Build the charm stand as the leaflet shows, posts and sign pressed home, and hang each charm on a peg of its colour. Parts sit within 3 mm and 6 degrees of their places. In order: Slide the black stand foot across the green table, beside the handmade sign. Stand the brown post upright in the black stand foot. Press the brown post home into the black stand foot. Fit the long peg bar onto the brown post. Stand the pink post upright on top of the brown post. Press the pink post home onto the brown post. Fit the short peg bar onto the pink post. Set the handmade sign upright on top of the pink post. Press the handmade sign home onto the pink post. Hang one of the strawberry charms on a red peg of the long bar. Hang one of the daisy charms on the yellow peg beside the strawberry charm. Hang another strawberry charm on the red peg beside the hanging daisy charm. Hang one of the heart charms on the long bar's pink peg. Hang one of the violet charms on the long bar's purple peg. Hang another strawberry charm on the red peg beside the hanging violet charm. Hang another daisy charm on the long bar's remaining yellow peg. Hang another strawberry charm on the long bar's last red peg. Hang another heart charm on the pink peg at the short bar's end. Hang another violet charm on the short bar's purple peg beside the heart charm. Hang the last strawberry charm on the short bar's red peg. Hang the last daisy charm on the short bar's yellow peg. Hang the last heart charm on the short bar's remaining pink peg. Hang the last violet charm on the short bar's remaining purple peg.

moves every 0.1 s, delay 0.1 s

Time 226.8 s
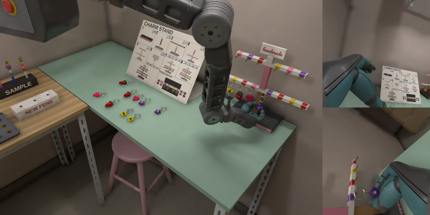C538 R595655445567501574565548441015t515527624i515568625m506544563r490542557e531559411 L361599525583552479456538418096t515512623i521394624m504394625r487393622e308587427

R500500500
hold
hold
R503501505
R507503509
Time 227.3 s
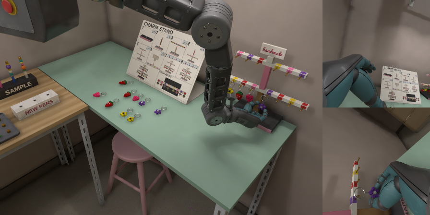C538 R595655445567500574565548441015t515527624i515568625m506544563r490542557e531560412 L361599525583552479456538418096t515512623i521394624m504394625r487393622e308587427

R510503512
R510501512
R509501510
R507504508e500504510
R504507504
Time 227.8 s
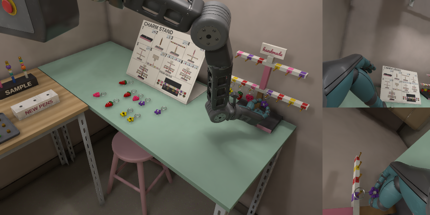C538 R600656451567500574565548442015t515527624i515568625m506544563r490542557e531562415 L361599525583552479456538418096t515512623i521394624m504394625r487393622e308587427

R502508502t501510498i502490498r500501499
R500506500t500503499i500497499r500501500
Rt500499500i500501500r500499500
R500500500t500497500i500503500r500499501
Rt500497500i500504500
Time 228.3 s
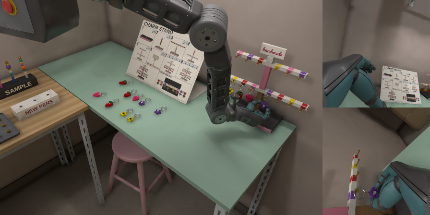C538 R600658451567500574565548442018t515525624i515570625m506544563r490542556e530564417 L361599525583552479456538418096t515512623i521394624m504394625r487393622e308587427

hold
Rt500497500i500501500m500499504r500499503
Rm500500506r500499505
Rm500500506r500499506
Rt500499500m500500506r500499505
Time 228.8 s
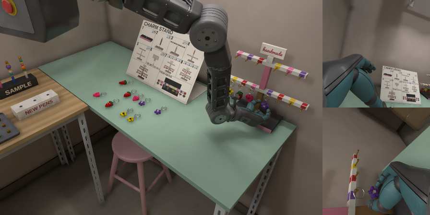C538 R600658451567500574565548441022t515521624i515573625m506544569r490541562e530564417 L361599525583552479456538418096t515512623i521394624m504394625r487393622e308587427

Rm500499505r500499504
Rm500500503
hold
Rm500500501
R496500495
R488500487
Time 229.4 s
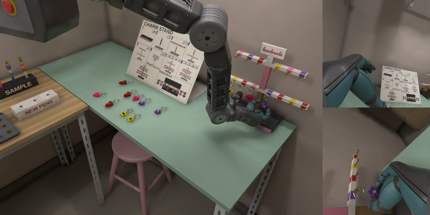C538 R600658451567500574565548442022t515521624i515573625m506543574r490540566e530564417 L361599525583552479456538418096t515512623i521394624m504394625r487393622e308588427

R477501486498500503500
R466503493495501507500
R457504504493502510500
R450505512491502513500
R447505517489501514500
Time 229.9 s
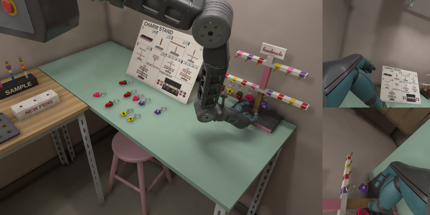C538 R582660449568515572557550435022t515521624i515573625m506543574r490540566e532557411 L361599525583552479456538418096t515512623i521394624m504394625r487393622e308588427

R446504519489501515500
R447504520489501514500
R447503521489501514500
R448503522489500514500e503497510
R448502523489500514500e503500515
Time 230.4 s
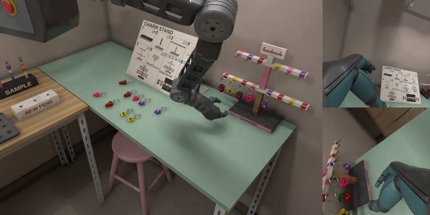C538 R555663459561545565544549424022t515521624i515573625m506543574r490540566e533554411 L361599525583552479456538418096t515512623i521394624m504394625r487393622e308588427

R449502524489500513500e502504517
R449502524489500513500
R449502524490500513500
R449501526490500513500
R449501526490499512500
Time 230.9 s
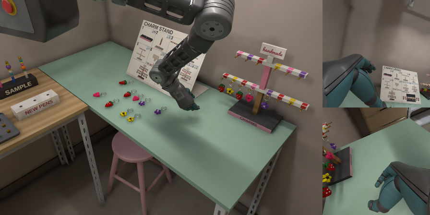C538 R529665470548569554533543416022t515521624i515573625m506543574r490540566e533557421 L361599525583552479456538418096t515512623i521394624m504394625r487393622e308587427

R450500526489499512500
R450500526489499512500
R450500526489499512500e493513539
R449500526489498511500
R449500526489498511500
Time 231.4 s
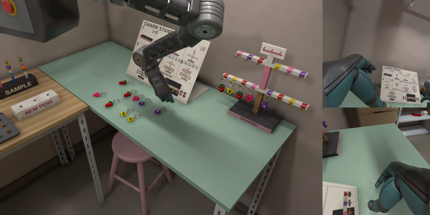C538 R502665482531586540528532409022t515521624i515573625m506543574r490540566e530564439 L361599525583552479456538418096t515512623i521394624m504394625r487393622e308588427

R449500526488498511500
R450500525488498511500
R449499524488498511500
R449500523487498510500
R448500522486497510500
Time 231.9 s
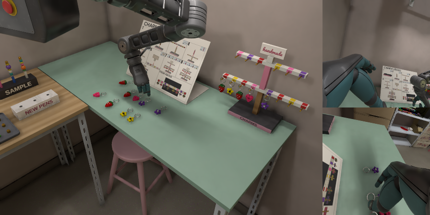C538 R476666494513597521526517405022t515521624i515573625m506543574r490540566e519573459 L361599525583552479456538418096t515512623i521394624m504394625r487393622e308588427

R447500521486496510500
R452501517487497508500
R462501512489497506500
R476501507493498504500
R489500503
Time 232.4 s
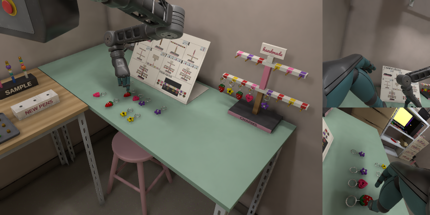C538 R454666501501600501530501405022t515521624i515573625m506543574r490540566e504580473 L361599525583552479456538418096t515512623i521394624m504394625r487393622e308588427

R498500500499500501500
hold
hold
R503508501
R506516501
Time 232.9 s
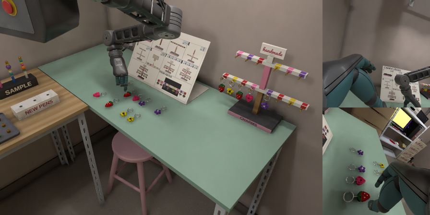C538 R454667501500600500530500405022t515521624i515573625m506543574r490540566e503580473 L361599525583552479456538418096t515512623i521394624m504394625r487393622e308588427

R508522501
R507523502e494504502
R505520502
R502515502
R501508500
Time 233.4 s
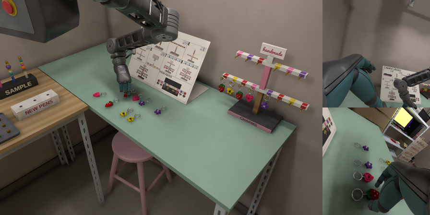C538 R457677502500600500530500405022t515521624i515573625m506543574r490540566e500583474 L361599525583552479456538418096t515512623i521394624m504394625r487393622e308588427

hold
hold
Rt500510500i500490500
Rt500504500i500497500
Rt501509498i501492498m500500498r500501498
Rt501513497i502487497m500500497r500500497
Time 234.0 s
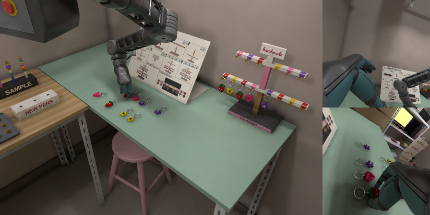C538 R457677502500600500530500405016t515525624i515569625m506543574r490540566e500583474 L361599525583552479456538418096t515512623i521394624m504394625r487393622e308588427

Rt501513497i502487497m500500497r500500497
Rm500500497r500500497
Rt500513497i501487497m500500497r500500497
Rt501513497m500500497r500500497
Rm500500497r500501497
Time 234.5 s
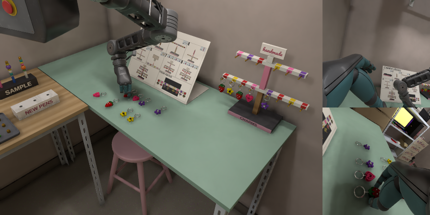C538 R457677502500600500530500405014t515526624i515568625m507543569r490540560e500583474 L361599525583552479456538418096t515512623i521394624m504394625r487393622e308588427

R500498500
R502490499501500499500m500500497r500501498
R507480497502501498500
R520474490506503496500m500500497r500501498
R534473483509504494500
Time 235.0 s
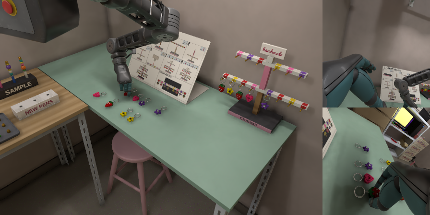C538 R458672501501600502529502404014t515526624i515568625m507543565r490542557e506580471 L361599525583552479456538418096t515512623i521394624m504394625r487393622e308588427

R545476476512505492500
R549479474513505491500m500502499r500501500
R550484473512505490500
R550488473512505490500
R551492472511504489500
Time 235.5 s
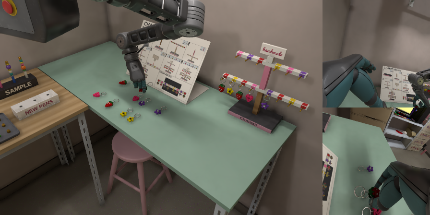C538 R482661490517596522523518404015t515526624i515568625m507545563r490543556e525568451 L361599525583552479456538418096t515512623i521394624m504394625r487393622e308588427

R552494472511503489500
R552497472510503489500
R552499472511503489500
R552500472510503488500
R552501472510502488500e506482463
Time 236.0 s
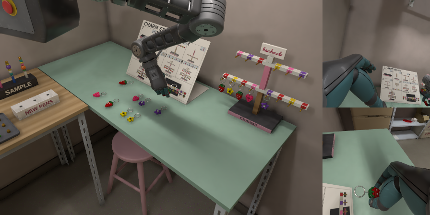C538 R509659477536585539522533408015t515526624i515568625m507545563r490543556e533559428 L361599525583552479456538418096t515512623i521394624m504394625r487393622e308588427

R552503473510501488500
R552503473510501487500
R553504472510501487500
R553504473510501487500
R554504474509500487500
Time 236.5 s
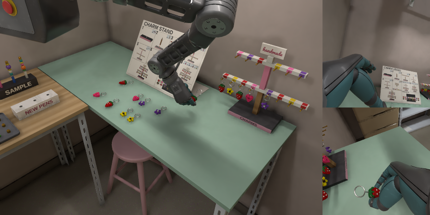C538 R536660464553568551528543414015t515526624i515568625m507545563r490543556e534552412 L361599525583552479456538418096t515512623i521394624m504394625r487393622e308588427

R553503475509499487500
R553503476510499487500
R554502476510499486500
R554501476510498486500
R555500477510498486500t500513497
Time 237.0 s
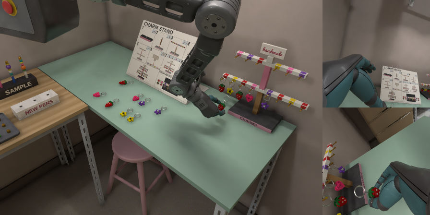C538 R564660452565544562540549422015t515526624i515568625m507545563r490543556e533550406 L361599525583552479456538418096t515512623i521394624m504394625r487393622e308588427

R555499478511497485500e500506506
R555497480511497485500e500510510
R555494482511496485500
R554493482511496486500
R545493486509496487500
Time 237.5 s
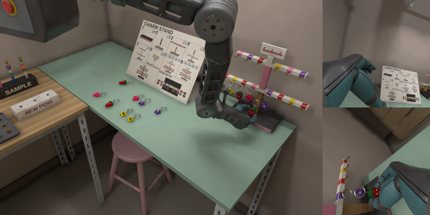C538 R592658442568514571558550435015t515527624i515568625m507545563r490543556e532556409 L361599525583552479456538418096t515512623i521394624m504394625r487393622e308588427

R533494490507498490500
R518497495504499495500
R507499498
hold
hold
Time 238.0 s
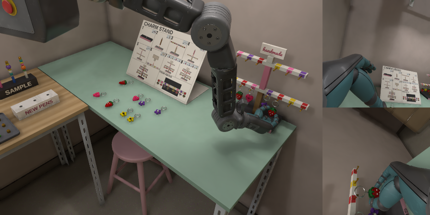C538 R604655438567500575565548442015t515527624i515568625m507545563r490543556e531561412 L361599525583552479456538418096t515512623i521394624m504394625r487393622e308588427

R501500502499501498500
R502500503497501497500
R504500505496500497500
R505500506497500497500
R508500509
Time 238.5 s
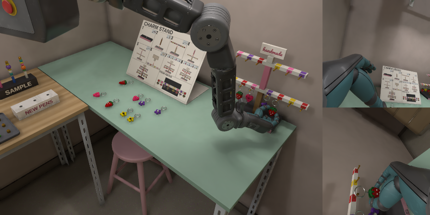C538 R605655440567501574567544440015t515527624i515568625m507545563r490543556e531563413 L361599525583552479456538418096t515512623i521394624m504394625r487393622e308588427

R509501511
R509502510
R508503508
R504507505
R501508502t500510498i502490498
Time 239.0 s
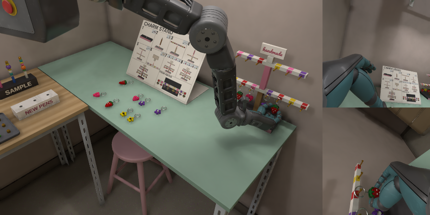C538 R609656444567500574567542439015t515527624i515568625m507545563r490543556e530566417 L361599525583552479456538418096t515512623i521394624m504394625r487393622e308588427

R499507500t500503499i501497499
Rt500499500i500501500
Rt500497500i499503500
Rt500496500i499504500
hold
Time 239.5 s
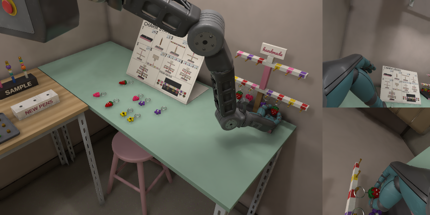C538 R609658444567500574567542439019t515524624i515570625m507545563r490543556e529568418 L361599525583552479456538418096t515512623i521394624m504394625r487393622e308588427

Rt500497500i500502500m500499503r500499503
Rm500498507r500499505
Rm500498507r500499505
Rm500500506r500499505
Rm500500505r500499504
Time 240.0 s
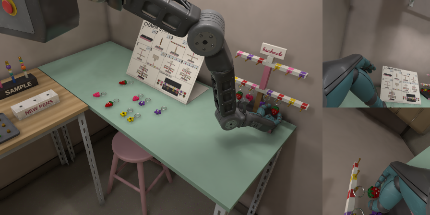C538 R609658444567500574567542439022t515521624i514573625m507543570r490542561e529568418 L361599525583552479456538418096t515512623i521394624m504394625r487393622e308588427

Rm500500502r500499504
Rm499500502r500499502
hold
R496500496
R488500488
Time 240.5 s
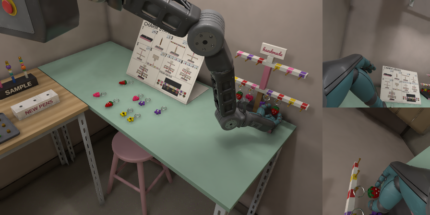C538 R609658444567500574567542439023t515521624i515573625m506543574r490540566e529567417 L361599525583552479456538418096t515512623i521394624m504394625r487393622e308588427

R477502484497501502500
R466505487493502505500
R456507495490503508500
R449508502488503510500
R444509506486503512500
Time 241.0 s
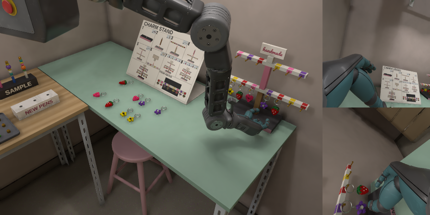C538 R591661439569516570560541431023t515521624i515573625m506543574r490540566e531560411 L361599525583552479456538418096t515512623i521394624m504394625r487393622e308588427

R443508508486503513500e504485496
R443506509486504513500
R444504510487503512500
R443504510487503512500
R443503510488503513500
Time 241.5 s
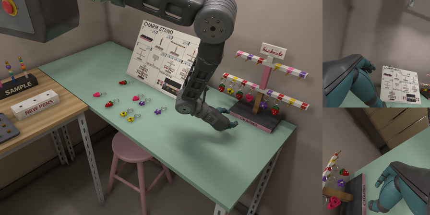C538 R562665443566547559548534419023t515521624i515573625m506543574r490540566e532554409 L361599525583552479456538418096t515512623i521394624m504394625r487393622e308588427

R444502512488503513500
R444501512489503513500
R444500512489502513500
R444499512489502513500
R444499511489502513500
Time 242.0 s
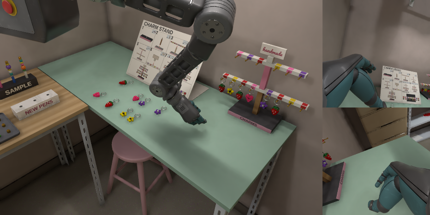C538 R533666448555571544537527411023t515521624i515573625m506543574r490540566e533557414 L361599525583552479456538418096t515512623i521394624m504394625r487393622e308588427

R444499511489502514500e499512524
R444499510489502514500
R445499510489501514500
R444499509489501514500
R444499509489501515500
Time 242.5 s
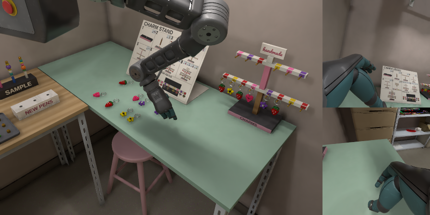C538 R503666452537589527529517406023t515521624i515573625m506543574r490540566e531564426 L361599525583552479456538418096t515512623i521394624m504394625r487393622e308588427

R444498508489501515500
R444498507489500515500
R444499506489500515500
R445500505489500516500
R451500503490499514500
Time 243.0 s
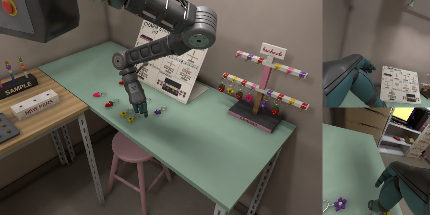C538 R474666455512599508525505403023t515521624i515573625m506543574r490540566e526573439 L361599525583552479456538418096t515512623i521394624m504394625r487393622e308588427

R461500501492499512500
R474500501495500508500
hold
R497500500
hold
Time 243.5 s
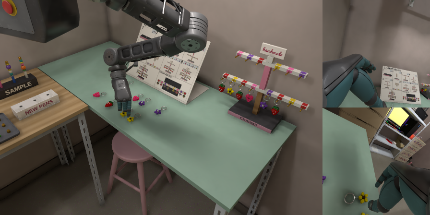C538 R462666455500600500526500403023t515521624i515573625m506543574r490540566e522578443 L361599525583552479456538418096t515512623i521394624m504394625r487393622e308588427

hold
R503508501
R506516502500499500500
R507522503
R506522503
R504520502
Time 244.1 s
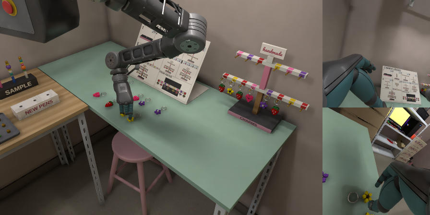C538 R464672456500600500527500404023t515521624i515573625m506543574r490540566e521580444 L361599525583552479456538418096t515512623i521394624m504394625r487393622e308588427

R501515501
R500508500
hold
hold
Rt500510500i500490500
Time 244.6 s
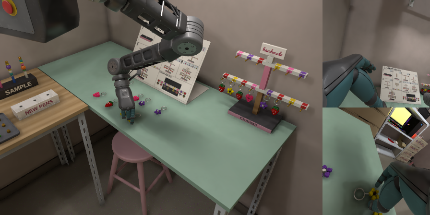C538 R465677456500600500527500404023t515521624i515573625m506543574r490540566e519581445 L361599525583552479456538418096t515512623i521394624m504394625r487393622e308588427

Rt501504500i501496500
Rt501509498i502490498m500500498r500500498
Rt501513497i502484496m501500497r500500497
Rt501514497m501500497r500500497
Rm500500497r500500497
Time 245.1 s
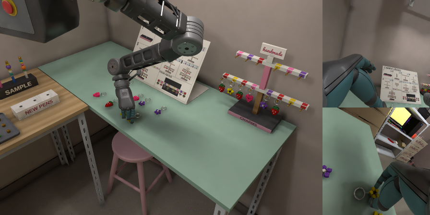C538 R465677456500600500527500404014t515527624i515568625m507543571r490540563e519581445 L361599525583552479456538418096t515512623i521394624m504394625r487393622e308588427

Rm500500497r500500497
Rm500500497r500500497
Rm500500497r500500497
R500499500
R502491500m500500497r500501498
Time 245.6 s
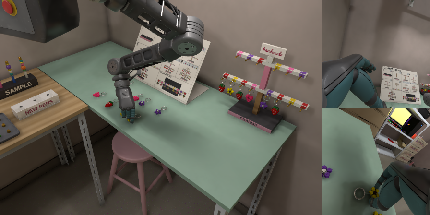C538 R465677456500600500527500404014t515527624i515568625m507543566r490540558e519581444 L361599525583552479456538418096t515512623i521394624m504394625r487393622e308588427

R508481498502500498500
R523477494506501493500e516479487
R539480489509503489500m500501499r500501499
R550484487511503487500
R554486486511503485500
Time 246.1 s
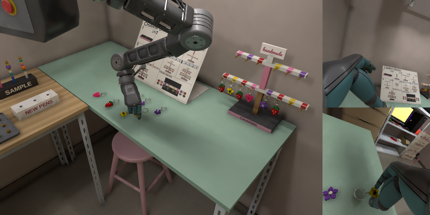C538 R479668453513599511524508403014t515527624i515568625m507544564r490542556e527571435 L361599525583552479456538418096t515512623i521394624m504394625r487393622e308587427

R555489486512502485500m500501499r499501499
R555492486512502485500
R556494486511502486500
R556496486511501486500
R557498487511501486500
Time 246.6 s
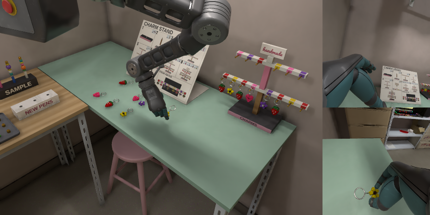C538 R508664447537588529525521405015t515527624i515568625m507545563r489543556e533558417 L361599525583552479456538418096t515512623i521394624m504394625r487393622e308587427

R557499486511500486500
R557500487511500487500
R557501486510500487500
R557502487510499487500
R557502488511499487500
